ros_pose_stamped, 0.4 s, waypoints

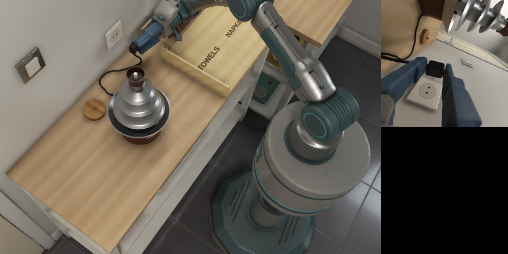R 705 -77 158, 35 93 -8, -7 11 99, 39. Base. Camera 209 717 1329, 15 -44 -89, -90 -42 6
pose: {position: {x: 0.7046, y: -0.0770, z: 0.1576}, orientation: {x: 0.092, y: 0.728, z: 0.660, w: 0.158}}
gripper: {position: 0.0385}
base: {forward: 0.0000, left: 0.0000, turn_left: 0.000}

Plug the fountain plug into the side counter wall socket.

pose: {position: {x: 0.7311, y: -0.0826, z: 0.1621}, orientation: {x: 0.150, y: 0.691, z: 0.691, w: 0.151}}
gripper: {position: 0.0291}
base: {forward: 0.0000, left: -0.0001, turn_left: 0.000}
